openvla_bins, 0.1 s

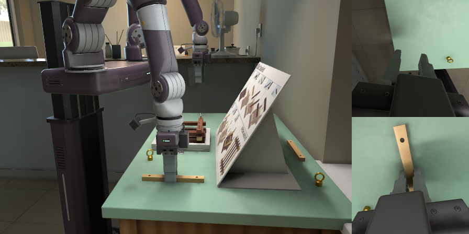R -12 146 735, 3 97 24, -12 25 -96, 15. L 110 -168 1324, 1 97 25, -37 23 -90, 36. Base. Camera 338, -2 -97 -25

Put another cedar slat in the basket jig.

128 122 127 128 128 128 0 128 128 128 128 128 128 97 128 128 128
